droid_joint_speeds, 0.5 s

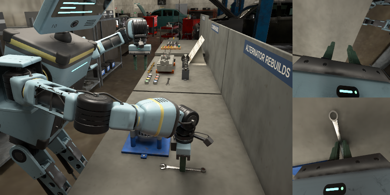R joints 109 29 -104 66 93 -74 40, 614 -237 852, 1 0 -100, -6 -100 0, 12. L joints 133 51 -85 120 111 -101 -19, 396 216 1112, 0 0 -100, -100 1 0, 40. Torso joints 435. Base. Camera 569 -885 1397, -12 92 -38, 99 12 -2

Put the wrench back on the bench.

[0.01, 0.01, 0.01, 0.01, 0.00, -0.01, 0.00, 0.70, 0.00, 0.00, 0.00, 0.00, 0.00, 0.00, 0.00, 0.63, 0.000, 0.000, 0.000, 0.000]
